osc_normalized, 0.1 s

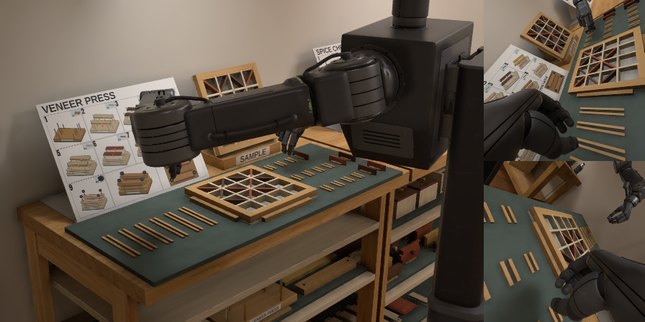R 479 -377 74, 22 9 -97, -7 99 7, 12, tips 13 27 104, 20 52 105, 5 51 105, -8 33 56, -18 33 51. L 519 108 164, 0 0 -100, -49 87 0, 13, tips 13 -27 105, 20 -52 106, 5 -52 105, -8 -34 56, -18 -33 50. Base. Camera -320 1216 705, 48 -80 -35, -86 -51 0

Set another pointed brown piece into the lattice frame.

[0.019, -0.136, -0.024, 0.006, -0.014, -0.099, 0.71, 0.000, 0.000, 0.000, 0.000, 0.000, 0.000, 0.000, 0.000, 0.000, 0.000, 0.000, 0.000, 0.000, 0.000, 0.000, 0.000, 0.000, 0.000, 0.000, 0.000, 0.000, 0.68, 0.000, 0.000, 0.000, 0.000, 0.000, 0.000, 0.000, 0.000, 0.000, 0.000, 0.000, 0.000, 0.000, 0.000, 0.000, 0.000, 0.000, 0.000]
